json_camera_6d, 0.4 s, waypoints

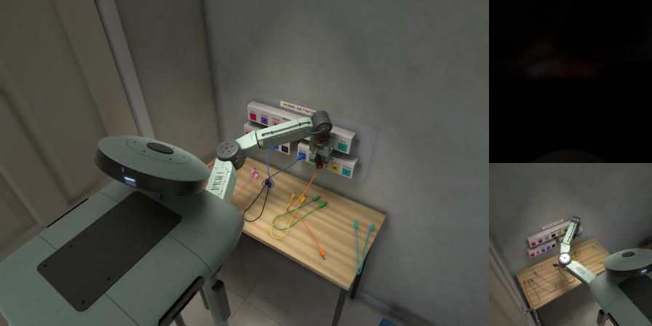R 329 6 1382, 18 63 75, 81 34 -48, 20. Base. Camera 1123, -6 -76 -65
{"arm": {"position": [0.329, 0.006, 1.382], "rotation": [0.564, -0.692, 0.450, 0.806, 0.344, -0.481], "gripper": 0.020}, "base": [0.000, 0.000, 0.000]}

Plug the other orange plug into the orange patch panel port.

{"arm": {"position": [0.327, 0.005, 1.380], "rotation": [0.563, -0.695, 0.447, 0.807, 0.344, -0.480], "gripper": 0.027}, "base": [0.000, 0.000, 0.000]}
